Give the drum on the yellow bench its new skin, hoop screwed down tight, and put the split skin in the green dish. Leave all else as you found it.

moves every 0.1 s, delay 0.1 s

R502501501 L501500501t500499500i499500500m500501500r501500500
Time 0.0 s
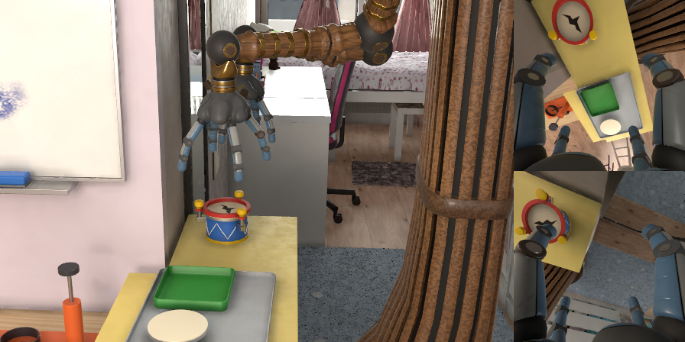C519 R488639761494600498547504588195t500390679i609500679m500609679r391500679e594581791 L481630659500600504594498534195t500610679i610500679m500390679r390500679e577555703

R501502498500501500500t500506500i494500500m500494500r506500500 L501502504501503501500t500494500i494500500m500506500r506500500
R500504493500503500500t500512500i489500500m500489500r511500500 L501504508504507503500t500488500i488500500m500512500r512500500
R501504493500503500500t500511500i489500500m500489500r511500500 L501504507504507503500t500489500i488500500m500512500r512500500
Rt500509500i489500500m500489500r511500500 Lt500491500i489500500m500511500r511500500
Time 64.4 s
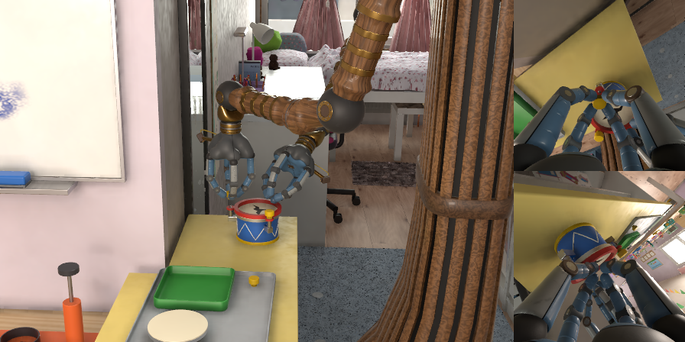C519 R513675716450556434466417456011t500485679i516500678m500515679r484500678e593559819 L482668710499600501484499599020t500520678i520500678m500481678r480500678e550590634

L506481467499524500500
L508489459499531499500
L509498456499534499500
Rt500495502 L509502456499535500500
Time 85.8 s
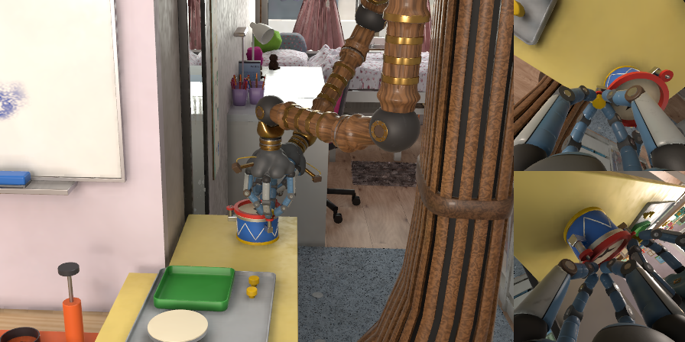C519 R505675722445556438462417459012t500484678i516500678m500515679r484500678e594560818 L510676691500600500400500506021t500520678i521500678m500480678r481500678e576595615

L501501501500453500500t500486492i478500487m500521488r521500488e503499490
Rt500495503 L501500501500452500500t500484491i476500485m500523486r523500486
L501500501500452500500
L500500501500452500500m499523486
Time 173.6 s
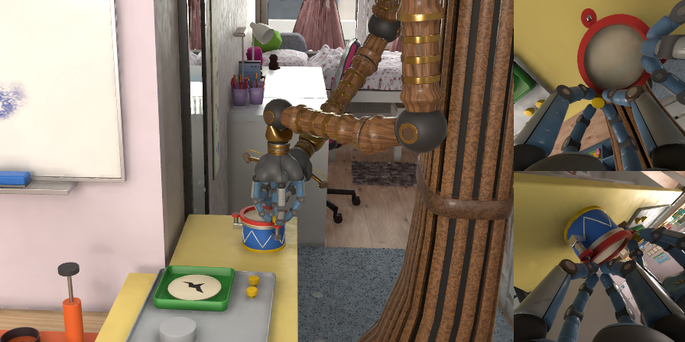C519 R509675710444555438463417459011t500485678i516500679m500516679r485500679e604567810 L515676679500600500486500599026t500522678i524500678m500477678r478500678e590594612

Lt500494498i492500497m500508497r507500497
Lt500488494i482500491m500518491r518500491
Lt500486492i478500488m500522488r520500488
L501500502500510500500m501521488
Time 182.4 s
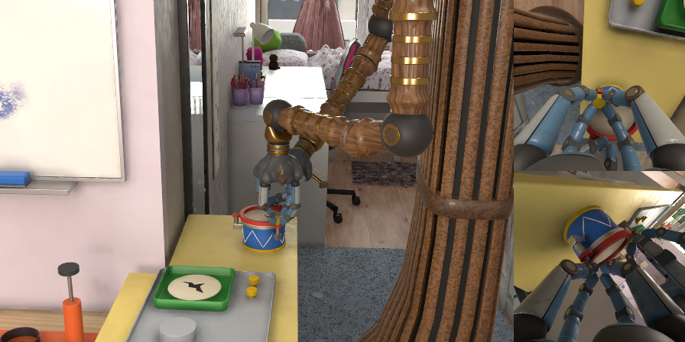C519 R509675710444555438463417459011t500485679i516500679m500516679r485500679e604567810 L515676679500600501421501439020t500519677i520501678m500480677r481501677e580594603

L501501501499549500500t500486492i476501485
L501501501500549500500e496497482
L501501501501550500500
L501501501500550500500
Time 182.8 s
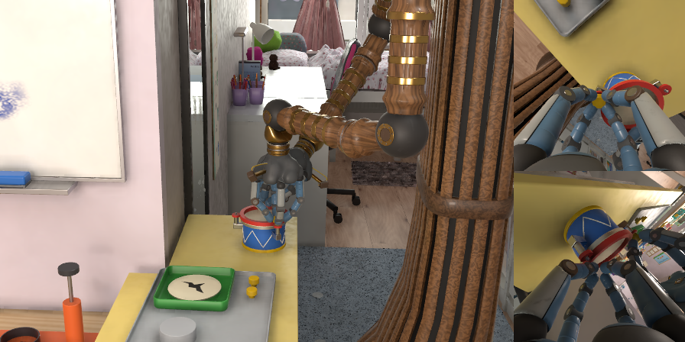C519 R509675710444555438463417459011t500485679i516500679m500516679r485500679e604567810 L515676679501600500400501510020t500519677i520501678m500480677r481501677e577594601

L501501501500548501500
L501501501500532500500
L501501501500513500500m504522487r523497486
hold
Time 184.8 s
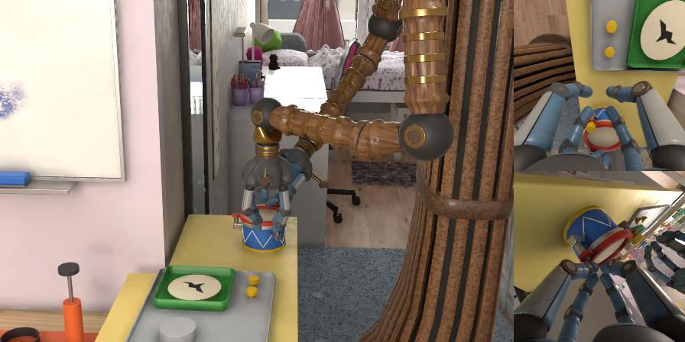C519 R509675710444555438463417459011t500485679i516500679m500516679r485500679e604567810 L506670648501600501440501420042t500531679i531500679m500469679r469500678e589591590

L490515458499446500500
L489515459499446501500
L490515459499446500500
L490514460499447500500
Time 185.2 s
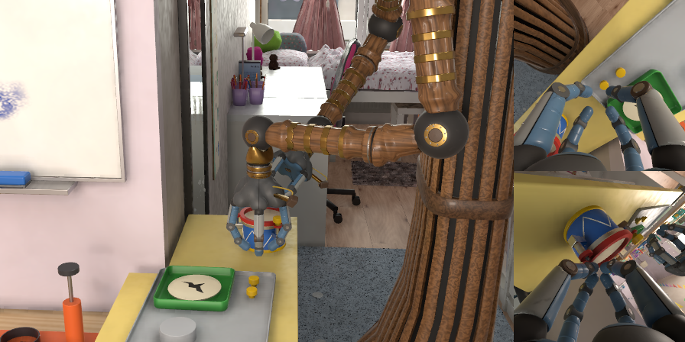C519 R509675710444555438463417459011t500485679i516500679m500516679r485500679e604567810 L501677629501600501519501402043t500531679i531500679m500469679r469500678e596591594

L492511468499457501500
L495508478499470501500
L497505488499483500500
L499502496499494500500
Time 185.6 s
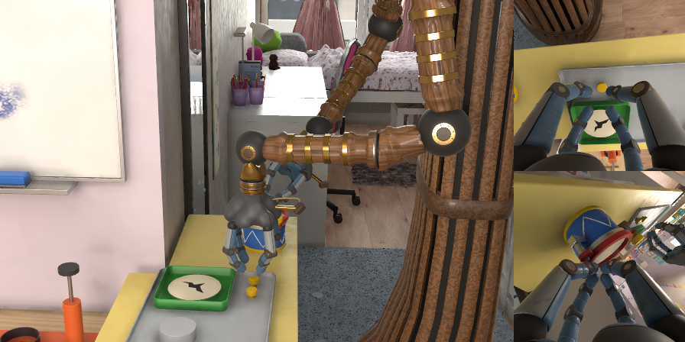C519 R509675710444555438463417459011t500485679i516500679m500516679r485500679e604567810 L498681618500600501564500423043t500531679i531500679m500469679r469500678e598591598

hold
L501500501
L501501501500500500500
hold
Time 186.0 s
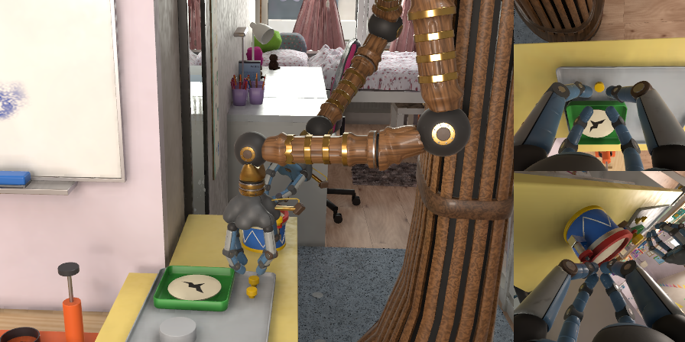C519 R509675710444555438463417459011t500485679i516500679m500516679r485500679e604567810 L498681617500600500564500423043t500531679i531500679m500469679r469500678e598591598

hold
L501507501
L502516502
L502523502
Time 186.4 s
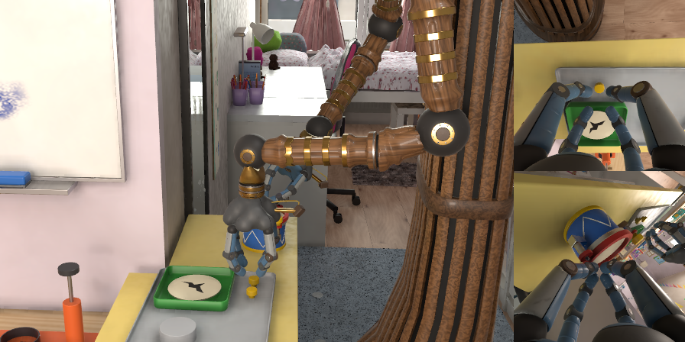C519 R509675710444555438463417459011t500485679i516500679m500516679r485500679e604567810 L498684618500600500564500423043t500531679i531500679m500469679r469500678e597591599

L501527502
L501524501500500501500
L501519501t500498500i497500500m500503500r502500500
L502514501t500492500i491500500m500508500r507500500
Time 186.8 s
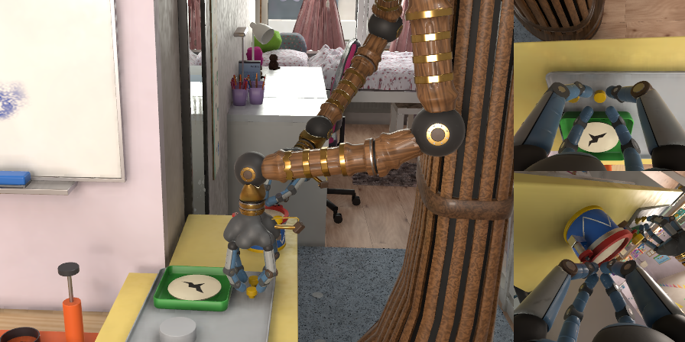C519 R509675710444555438463417459011t500485679i516500679m500516679r485500679e604567810 L498694618500600500564500423042t500530679i531500679m500469679r469500678e595592600

L502511501t500489500i488500500m500512500r511500500
L501506501t500499500i497500499m500503499r502500500
Lt500493496i488500494m500512494r511500495
Lt500497500i497500500m500504500r503500500
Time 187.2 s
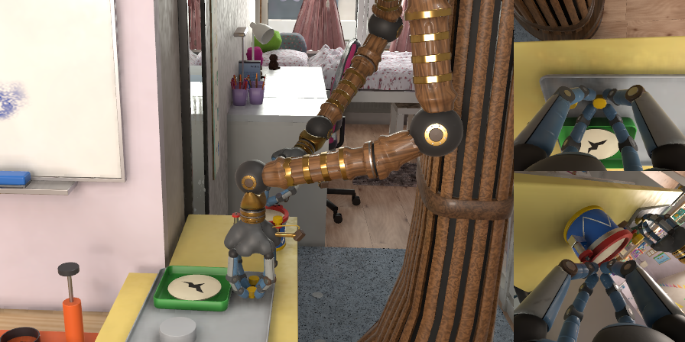C519 R509675710444555438463417459011t500485679i516500679m500516679r485500679e604567810 L498697618500600500564500423026t500523678i521500678m500478677r477500678e595592600

Lt500496499i494500498m500505498r505500498
R502502502 L501499501t500491496i486500492m500513493r514500493
R503495503500499500500 L501493501t500485491i476500485m500523485r523500486e501499495
R506487506t500493503 L501485501t500485491i477500485r523499486
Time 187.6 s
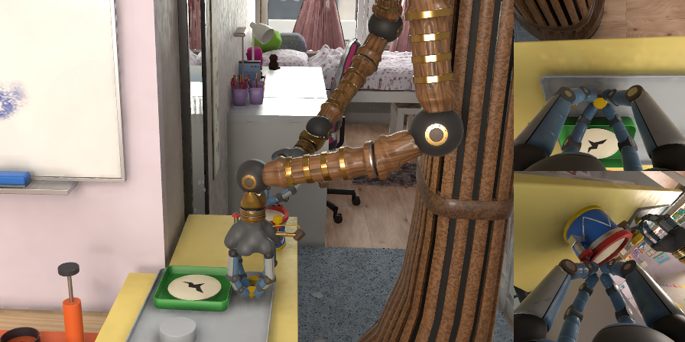C519 R509673710445556438463417459015t500481680i516500679m500516679r485500679e604566811 L498696618500600500564500423020t500520678i519500677m500481677r479501677e595592600

R510476508500498500500t500498501 L501476502
R516470507500497500500t500505498 L501469501499497500500
R523480499500496500500 L501461501500483500500
R526496490499496500500t500505498 L501455503500469500500
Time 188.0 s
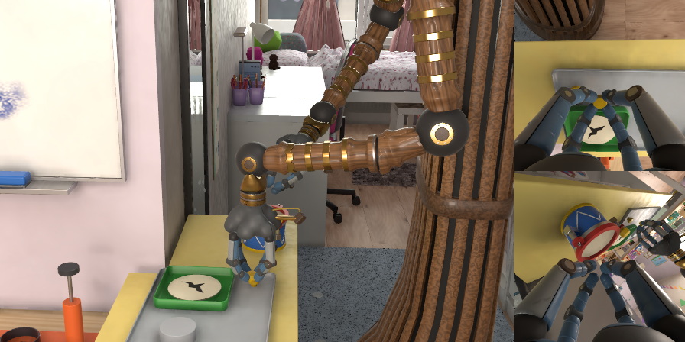C519 R516663712447556436464417456014t500482680i516500679m500516679r485500679e607558819 L498682618499600500572501431019t500520677i518499677m500481677r479500677e599591598

R513514486499496501500 L499454510500462499500
R499526486499496501500 L497459521500461499500
R493525490 L495473534500461499500
R496519495 L493486545500461499500
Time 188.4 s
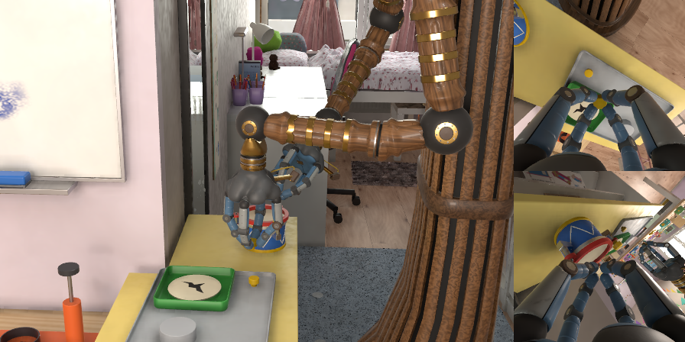C519 R518670706450555433467416456012t500484679i516500679m500516679r485500679e603563815 L497665626499600500598501482019t500520677i518499677m500481677r479500677e599592604

R499514499 L492494549500462499500
R501512500 L494498549500463499500
L494499548500463500500
R501503500 L494499548500463500500
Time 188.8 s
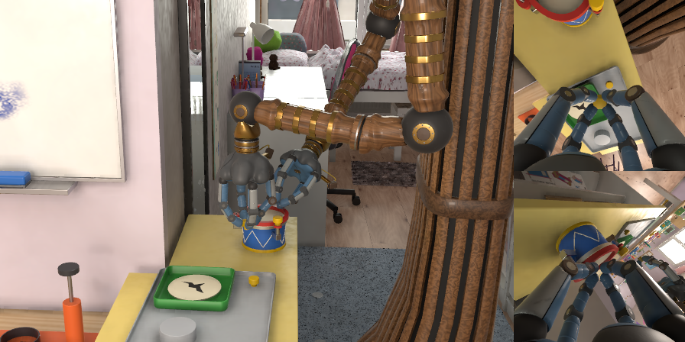C519 R517675705450555433467416456010t500486678i516500679m500516679r485500679e602565812 L494663647500600499592500539019t500520677i518499677m500481677r479500677e590594611

L494499548500463500500
L493499548501463500500
Rt500498501 L493499548501463500500
Rt500497501 L494499548501463500500
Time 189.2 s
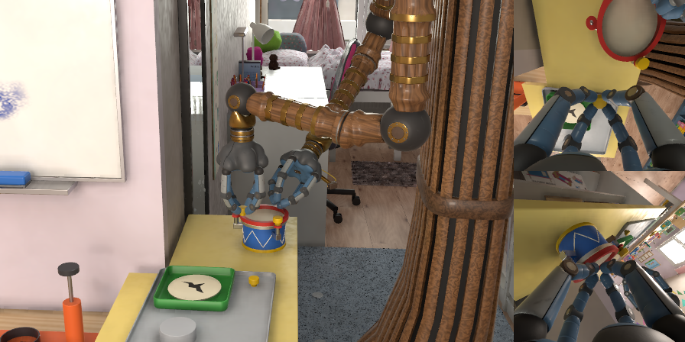C519 R517675705450555433467417456010t500486678i516500679m500516679r485500679e602565812 L490662668500600499557501582019t500520677i518499677m500481677r479500677e579595618

L495499548501463500500
L494499548501463500500
L494503546501464500500
Rt500496502 L495509543501465500500
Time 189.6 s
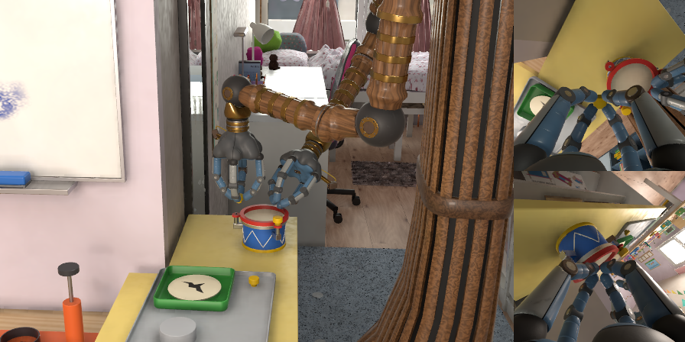C519 R517675705450555433467417456010t500486678i516500679m500516679r485500679e602565812 L488662688501600499504501600019t500520677i518499677m500481677r479500677e567594625

L497514533501473501500
L499517519501486501500
L501514508
L501507503501499500500
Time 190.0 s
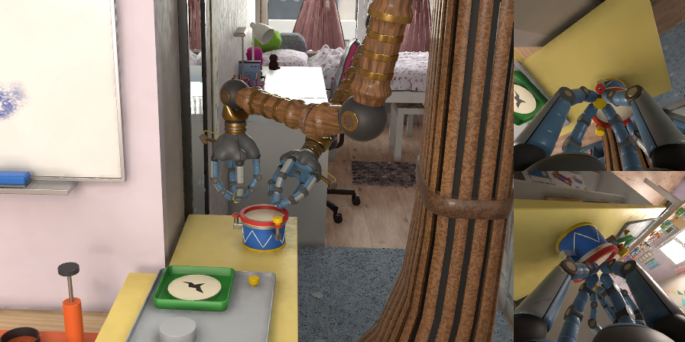C519 R517675705450555433467417456011t500485678i516500679m500516679r485500679e602565812 L486668697500600499478501598019t500520677i518499677m500481677r479500677e561593629

Rt500495502
hold
Li478501487m501522487
Rt500495503
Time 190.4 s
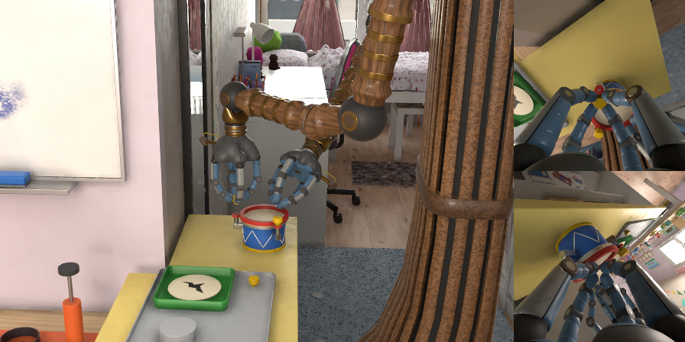C519 R517675705450555433467417456011t500485678i516500679m500516679r485500679e602565812 L486669698500600500478500598019t500520677i518499677m500481677r479500677e561593629

hold
hold
L500509501
L500516500
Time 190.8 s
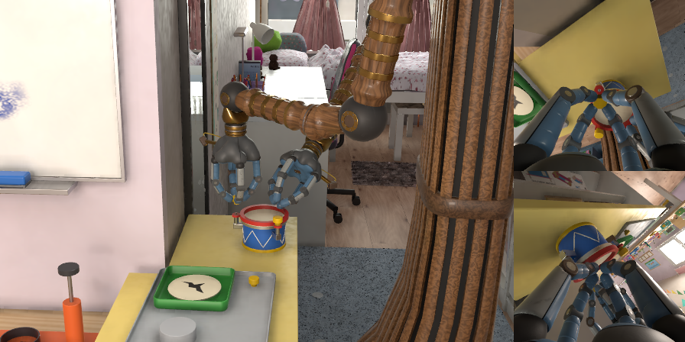C519 R517675705450555433467417456011t500485679i516500679m500516679r485500679e602565812 L486670697500600500478500598019t500520677i518500677m500481677r479500677e561593629

Rt500494502 L500516500500500501500
L501513501
L502510501
Rt500494503 L501508501
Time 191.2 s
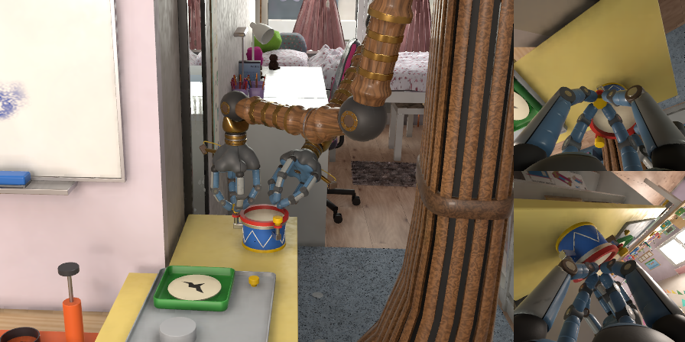C519 R517675705450555433467417456011t500485678i516500679m500516679r485500679e602565812 L486675697500600500478500598019t500520677i518500677m500481677r480500677e561593629

hold
R501503501 L501506501
hold
Rt500494503
R501503501
L501506502
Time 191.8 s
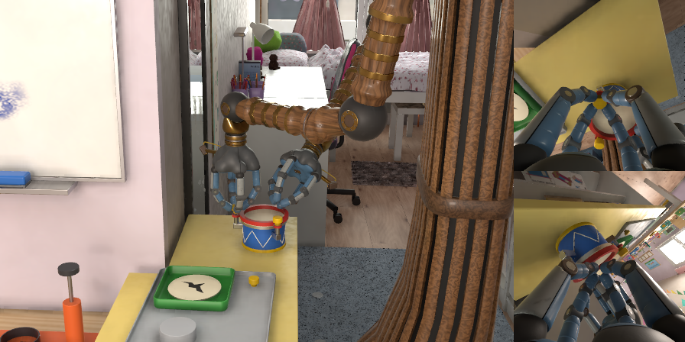C519 R517675705450555433467417456011t500485678i516500679m500516679r485500679e602565812 L486675697499600500478500598019t500520677i518500677m500481677r480500677e561593629

L501506503
L501506502
L500506501
Rt500493504 L500504500
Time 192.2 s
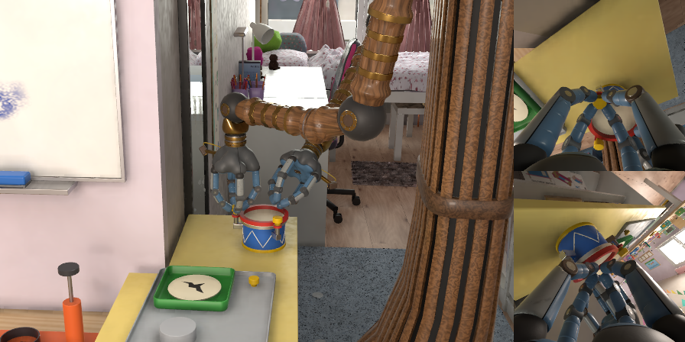C519 R517675705450555433467417456011t500485678i516500679m500516679r485500679e602565812 L486676698500600500478500598019t500520677i518500677m500481677r480500677e560593630

L500504499
hold
L501504499
Rt500492503 L502504499
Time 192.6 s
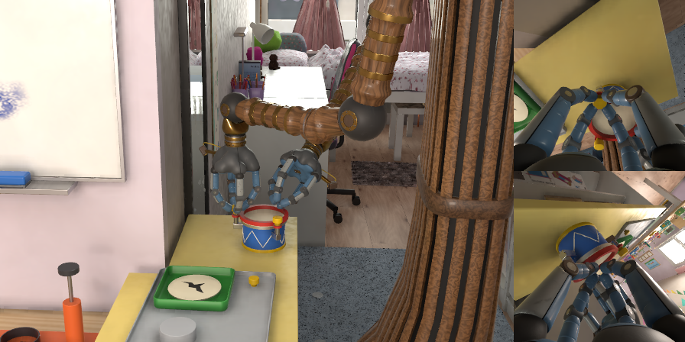C519 R517675705450555433467417456011t500485679i516500679m500516679r485500679e602565812 L486676697500600501478499598019t500520677i518500677m500481677r480500677e561593629

L503504499
L503504500
Rt500492503 L503504501
L502504502
hold
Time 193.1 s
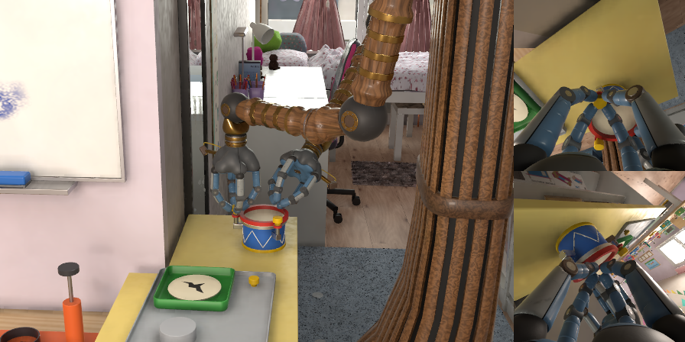C519 R517675705450555433467417456011t500485679i516500679m500516679r485500679e602565812 L486676697499600501478499598019t500520677i519500677m500481677r480500677e561593629

L501504501
L501504500
hold
Li478499486r522498487
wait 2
L501504500499521500500
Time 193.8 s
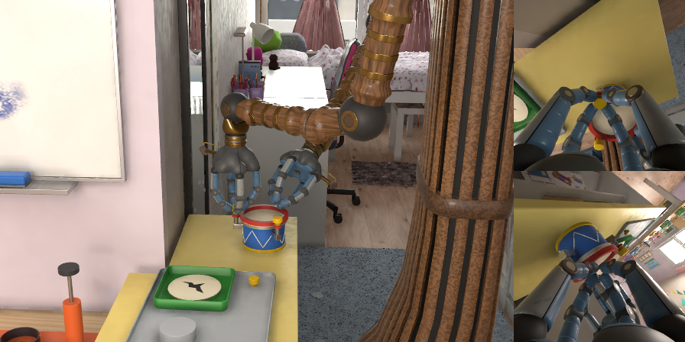C519 R517675705450555433467417456012t500484679i516500679m500516679r485500679e602565812 L486676697499600501478499598019t500520677i518500677m500481677r480500677e561593629

L501504500499541500500
L501504500499547500500
Rt500492504 L501504500500548500500
L502504500500548500500
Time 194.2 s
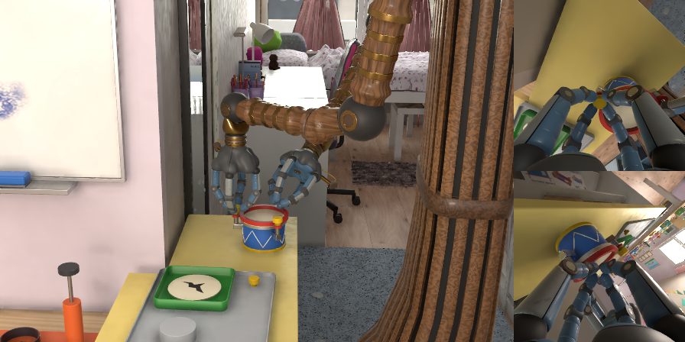C519 R517675705450555433467417456012t500484679i516500679m500516679r485500679e602565812 L486676698499600501543500590019t500520677i518499677m500481677r480500677e561593629

L502504500499548500500
L501504500499548500500
L501504500499548500500
L501504500499548500500
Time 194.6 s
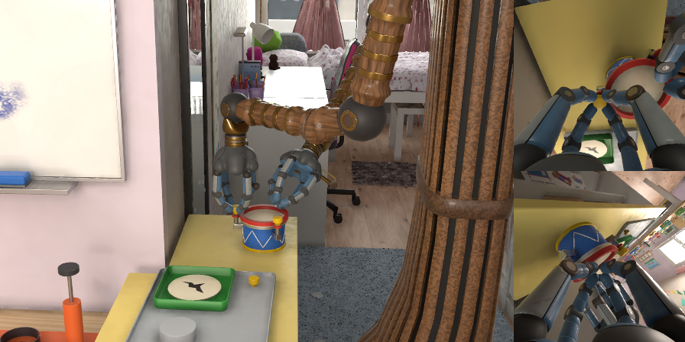C519 R517675705450555433467417456012t500484679i516500679m500516679r485500679e602565812 L486676698500600501592500539019t500520677i519499677m500481677r480500677e560593629

L501504499500548500500
L501504499500548500500
L501504500499548500500
L501504500499548500500
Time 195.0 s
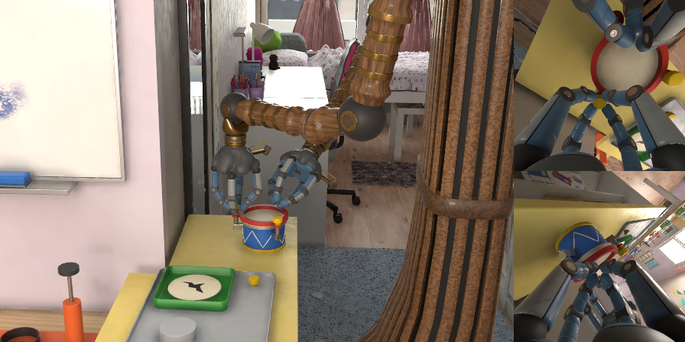C519 R517674705450555433467416456012t500484679i516500679m500516679r485500679e602565812 L486676698500600501595500468019t500520677i519499677m500481677r480500677e560593629

L501504499500548500500
L501504499500548500500
L500504500499548500500
L500504500499548500500
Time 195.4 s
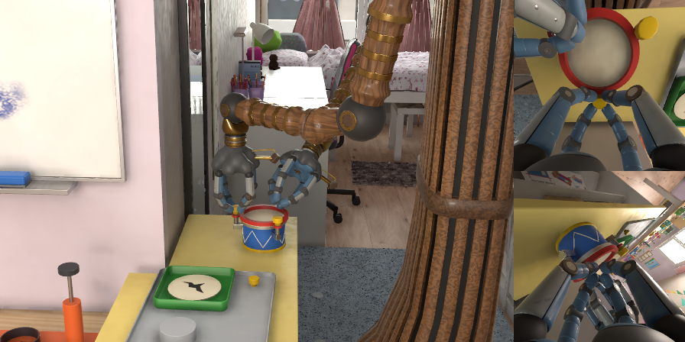C519 R517674705450555433467416456012t500484679i516500679m500516679r485500679e602565812 L486676698500600500550500413019t500520677i519499677m500481677r480500677e560593629

Rt500492503 L500504500500548500500
L500504500500548500500
L500504500500548501500i477500486m499522486r521499488
L500504500500548501500
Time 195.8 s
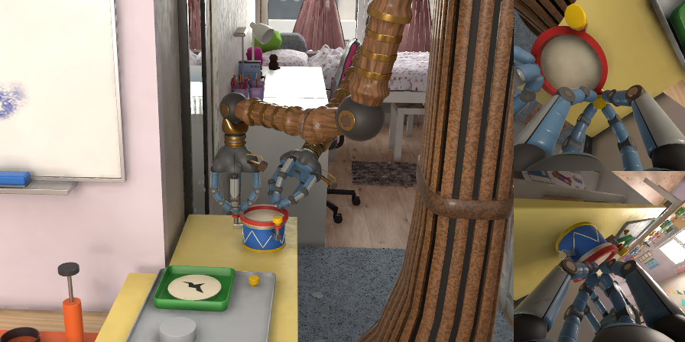C519 R517675705450555433467417456012t500484679i516500679m500516679r485500679e602565812 L486676698500600500479500402019t500520677i519499677m500481677r480500677e559593629

L500504500500548500500
L500504500500548500500
L500504500500548500500
Rt500491503 L500504501500548500500
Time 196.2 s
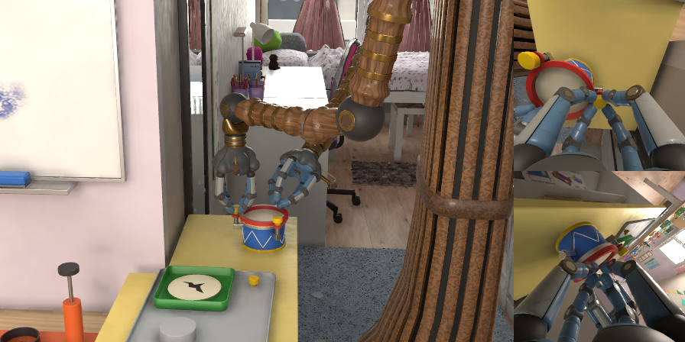C519 R517675705450555433467417456012t500484679i516500679m500516679r485500679e602565812 L486676697500600500420501441019t500519677i518499677m500480677r480500677e559593628

L500504501500548500500
L501504501500548500500
Rt500492504 L501503501499538500500t500493496i487500493m500513493r512499494
L501501501500518500500t500499500i499500500m500501500r501500500
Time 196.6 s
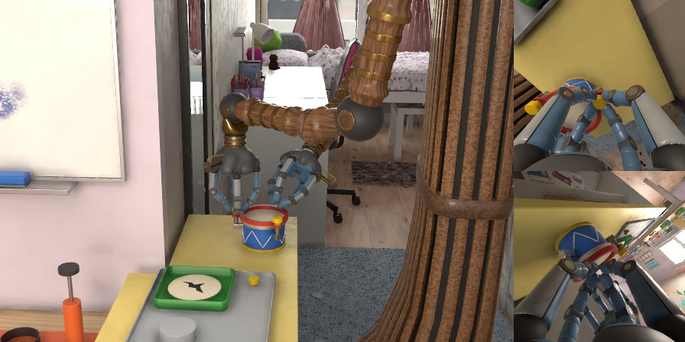C519 R517674705450555433467417456012t500484678i516500679m500516679r485500679e602565812 L486676697500600500400500503020t500520677i519499677m500480677r479500677e559593628

L501500501500494500500t500501500i501500500m500499500r499500500
Rt500493504 L502500501500472500500t500501500i501500500m500499500r499500500
L501501501500458500500t500502499i502500499m500499499r499500499
L501501501500453500500t500502499i502499499m500498499r498500499
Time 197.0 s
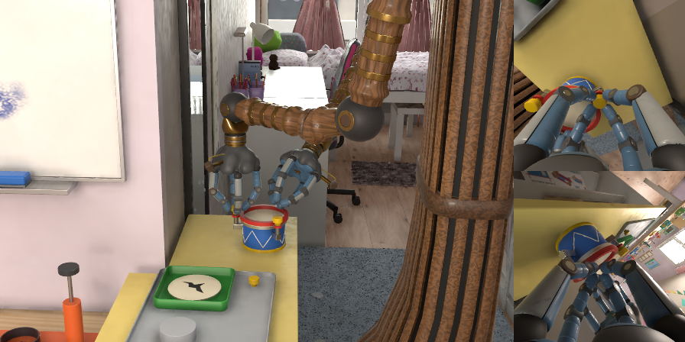C519 R517675705450555433467417456012t500484679i516500679m500516679r485500679e602565812 L486676697500600500405500470024t500522677i521499678m500478677r477499678e559593628

R501503501 L501501502500452500500t500506500i507500500m500494500r494500500
L501501502500452500500t500506501i507500501m500493501r493501501
L501501501499453500500t500505502i506501502m500494502r495500502
L501501501499453500500i504501501
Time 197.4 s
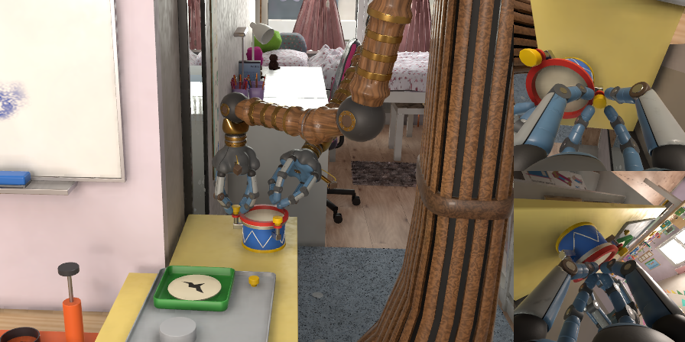C519 R517674705450555433467417456012t500484679i516500679m500516679r485500679e602565812 L486676697500600500449500414037t500528678i527499678m500472678r471500678e560593628

L500501501500453500500i502501501
L500501501500453500500t500501500
L501501502500453500500
Rt500493503 L501501502500453500500
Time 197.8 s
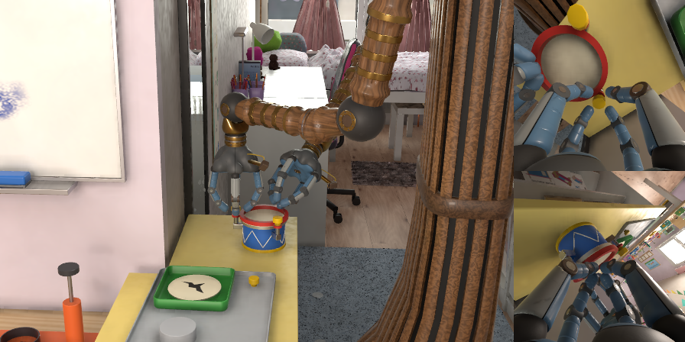C519 R517674705450555433467417456012t500484679i516500679m500516679r485500679e602565812 L486676697500600500519500402039t500530679i529500679m500471679r470500679e560593629

L501501501500453500500
Rt500494503 L501501501500453500500
L501501501500453500500
L500501501500453500500
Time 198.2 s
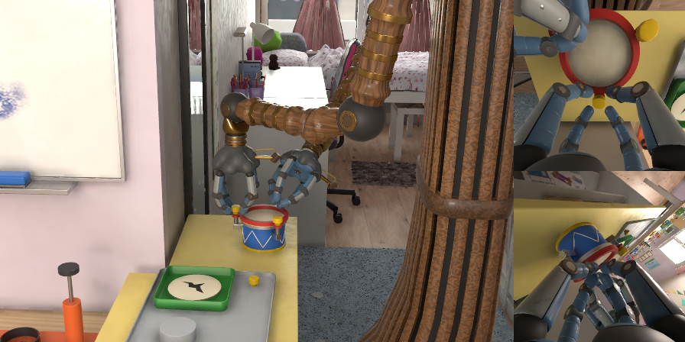C519 R517675705450555433467417456012t500484679i516500679m500516679r485500679e602565812 L486676697500600500579500439040t500530678i529500679m500471679r470500679e560593629

L500501501500453500500
L501501501500453500500
L501501501500453500500
L501501502500453500500
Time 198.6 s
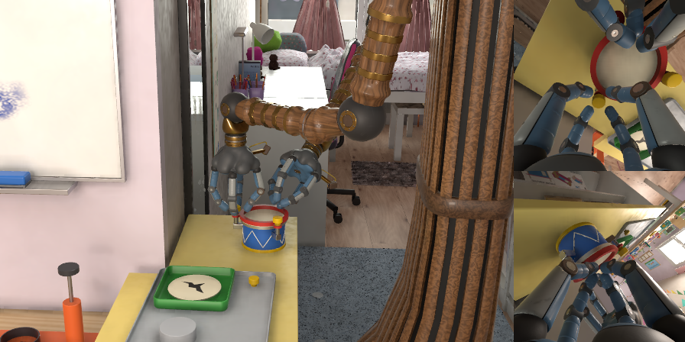C519 R517675705450555433467417456012t500484679i516500679m500516679r485500679e602565812 L486676697500600500600500507040t500530678i529500679m500471679r470500679e560593629

L501501502500453500500
L501501501500453500500
L501501501500453501500
L501501501500453501500
